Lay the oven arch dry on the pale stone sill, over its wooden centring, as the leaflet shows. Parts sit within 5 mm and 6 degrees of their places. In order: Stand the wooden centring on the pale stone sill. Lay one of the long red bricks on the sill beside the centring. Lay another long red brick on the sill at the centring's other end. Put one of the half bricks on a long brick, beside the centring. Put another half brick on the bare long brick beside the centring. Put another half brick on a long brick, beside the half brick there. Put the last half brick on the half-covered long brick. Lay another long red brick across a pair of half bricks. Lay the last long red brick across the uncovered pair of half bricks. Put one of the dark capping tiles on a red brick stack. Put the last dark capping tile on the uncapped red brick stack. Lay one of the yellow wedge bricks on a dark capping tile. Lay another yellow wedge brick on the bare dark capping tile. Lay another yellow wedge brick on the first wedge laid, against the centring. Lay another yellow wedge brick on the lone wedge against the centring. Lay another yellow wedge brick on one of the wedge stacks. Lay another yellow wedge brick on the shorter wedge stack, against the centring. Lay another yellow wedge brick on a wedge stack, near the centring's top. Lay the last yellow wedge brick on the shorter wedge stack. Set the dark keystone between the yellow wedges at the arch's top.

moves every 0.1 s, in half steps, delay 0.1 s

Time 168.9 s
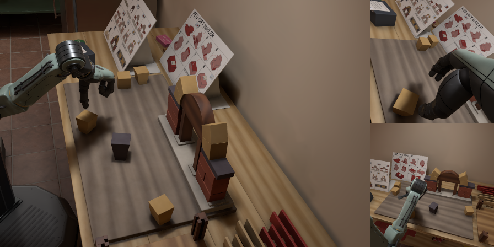C540 R446695501493600504550500587072t520510649i531602650m508602650r487549580e370688472

R485538496504492510500
R496520499
hold
R500500500
R500500500
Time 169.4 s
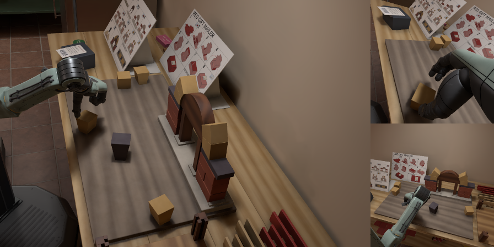C540 R440703500484598507544500590072t520510649i531602650m508602650r487549580e365688472

R500504500
R500518500
R500534500
R500548500
R500554500t500501500i500499500m500498500
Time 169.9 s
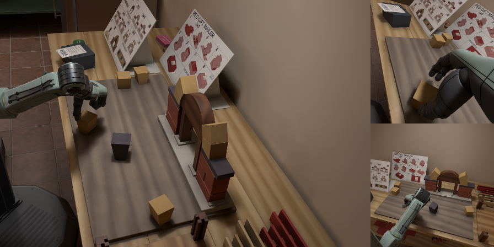C540 R440708500484598507544500590072t520510649i531602650m508602650r487549580e363688473

R500548500t500505500i500496500m500495500
R500536500m500495500
R500518500t500504500i500495500m500495500
Rt500504500i500495500m500494500
Rt500504500i500495500m500494500
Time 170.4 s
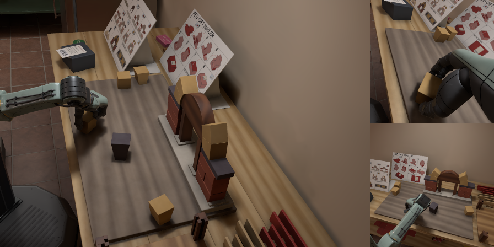C540 R440718500484598507544500590062t520515649i531597650m508596650r487549580e359688473

Ri500495500m500494500
Rt500504500i500495500m500494500
Rt500504500i500494500m500499500
Rt500499500i500494500
Rt500504499i499497499m500496498
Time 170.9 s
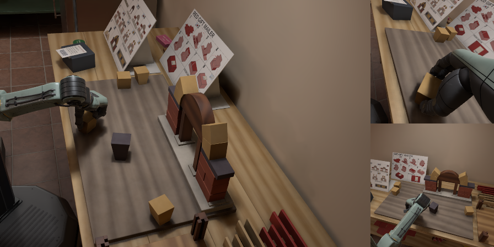C540 R440717500484599507544500590052t520519649i531590650m508590651r487549580e359688473

R499498499t501516497i499493498m500491497r500500497
R503482497501500501500t502527495i499489498m499487497r500500496
R510462493504502501500t502529494i499487497m499486496
R529444481508508503500t502529494i499486497m499485496r500500497
R549436467514514503500i498485497r500500497
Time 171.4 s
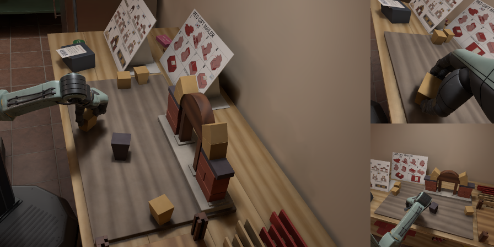C540 R441712499484598510545499589049t520520648i531588650m508588650r487549576e361688473

R564438454518518504500r500500497
R571446447523522506500r500501497
R574448444524524505500r500501497
R574448444523524503500
R574450447521524505500t502530494m500486496r500501497
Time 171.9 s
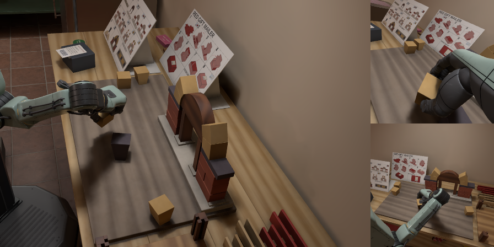C540 R460696487484593533562484577048t520520649i530588650m508588650r487550571e380688468

R573450449520524506500
R573450449518522504500
R574450447515522504500i499486497r500501498
R574448447513522507500
R573448449513520510500
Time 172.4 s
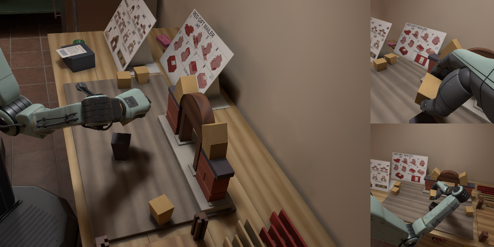C540 R481682473488585552578476558048t519520649i530588650m508588650r487551568e397683458

R573450449511518511500
R576450449510516513500
R576448449508514514500
R574448450507512516500
R576448452505510517500
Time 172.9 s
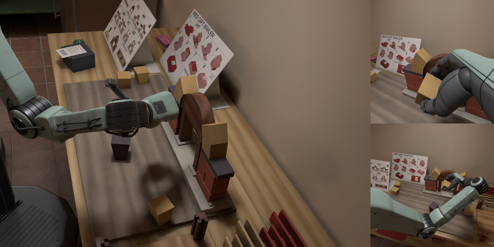C540 R501668459485577562588482543048t519520649i530588650m508588650r487551567e416672446

R574450453504508518500
R574454456505508517500
R574458459507506516500
R568466470505506514500
R564476482504504510500
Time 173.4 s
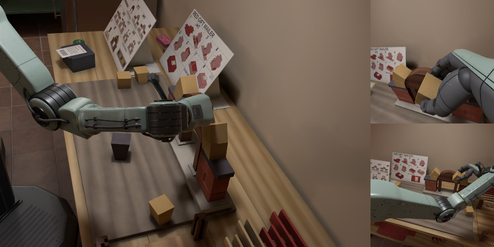C540 R522655447476569569593495537048t519520649i530588650m508588650r487551567e436652434

R562484492504504507500
R562494504503504506500
R561508519501502504500
R555516528500502503500
R541516527
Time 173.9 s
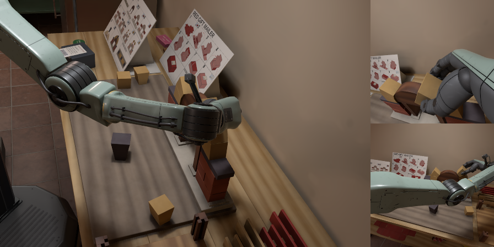C540 R539653448473564572594501535048t519520649i530588650m508588650r487551567e450633431

R524514522
R510506510
hold
hold
hold
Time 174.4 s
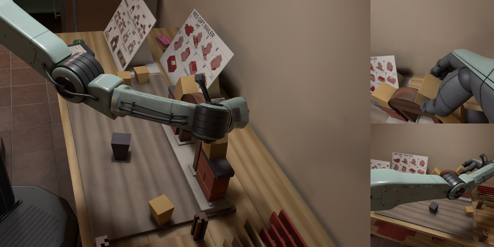C540 R543656452473564572594501534048t519520649i530588650m508588650r487551567e453627433

R500512500
R501522499
R501524499
R499516499
R499508499
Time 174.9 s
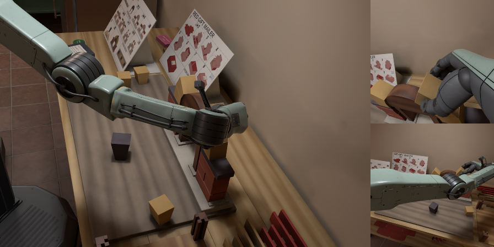C540 R544660451473564572594501534048t519520649i530588650m508588650r487551567e453627433

R500502500
hold
hold
Rt503522496i499490498m500489497
Rt501508499i500497499m500496499
Rt500499500i500501500m500501500
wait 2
Rt500499500i500501500m500501500
